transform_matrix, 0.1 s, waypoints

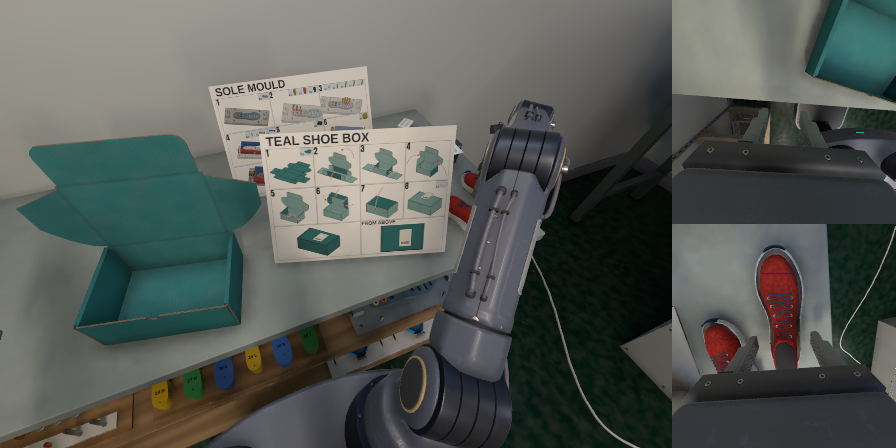R 447 -644 41, 0 0 -100, -14 -99 0, 75. L 354 390 211, 0 0 -100, -1 -100 0, 45. Base. Head -21 50. Camera 44 -29 631, 59 -23 -77, -36 -93 0
right matrix: 0.990 -0.143 -0.003 0.447 -0.143 -0.990 0.004 -0.644 -0.003 -0.004 -1.000 0.041; gripper: 0.075
left matrix: 1.000 -0.007 0.003 0.354 -0.007 -1.000 -0.003 0.390 0.003 0.003 -1.000 0.211; gripper: 0.045
base: 0.000 0.000 0.000
head: -0.373 0.881

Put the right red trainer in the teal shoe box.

right matrix: 0.990 -0.143 -0.001 0.447 -0.143 -0.990 0.003 -0.644 -0.002 -0.003 -1.000 0.039
left matrix: 1.000 -0.007 0.003 0.353 -0.007 -1.000 -0.003 0.391 0.003 0.003 -1.000 0.211
head: -0.365 0.881
